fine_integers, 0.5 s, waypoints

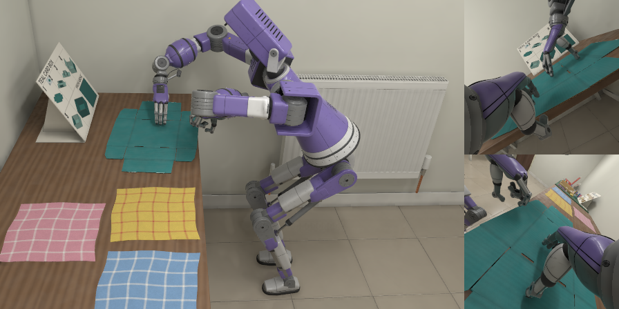R 561 -180 25, 2 3 -100, -1 100 3, 96, tips 16 -9 123, 21 106 124, 3 105 125, -13 107 122. L 410 -66 20, 41 0 -91, -91 0 -41, 27, tips 16 -18 106, 16 -76 107, 6 -44 74, -10 -40 66. Base. Camera 498 1731 1051, -11 -84 -54, -99 9 6
56050,-18044,2460,-112,31221,439,9600,1597,-899,12294,2109,10565,12424,321,10538,12529,-1254,10670,12162,40979,-6622,2042,-19830,19860,-4261,2737,1591,-1761,10632,1615,-7627,10716,611,-4369,7410,-1020,-4027,6604,0,0,0

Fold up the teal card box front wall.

60947,-17994,2420,-112,31230,433,9600,1497,-1199,12294,2113,10562,12425,421,10638,12529,-1256,10666,12164,40998,-6618,1995,-19835,19865,-4255,2747,1581,-1745,10627,1578,-7638,10715,611,-4366,7345,-1020,-4024,6538,19,-1,0
